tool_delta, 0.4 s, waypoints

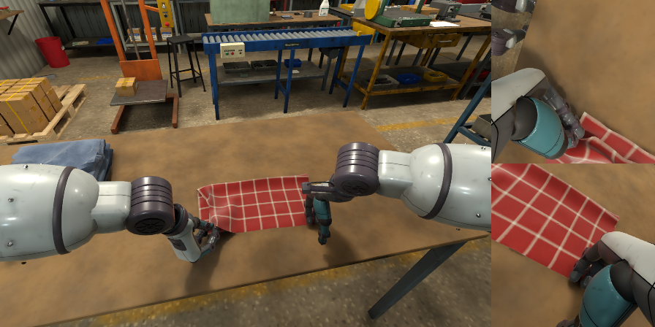R 198 563 374, 2 94 -34, -4 34 94, 64, tips 21 16 153, 30 100 154, 6 100 154. L -104 561 370, 38 56 74, -5 -78 62, 0, tips 17 -57 151, 31 -62 155, 3 -63 156. Base. Head -12 41. Camera 599, 0 66 75, 100 0 0

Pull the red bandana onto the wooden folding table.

R500503500500500500501t500500500i500500500m500500500 L499500500501501499500t509470484i497525487m505514492 B500500500 E502500
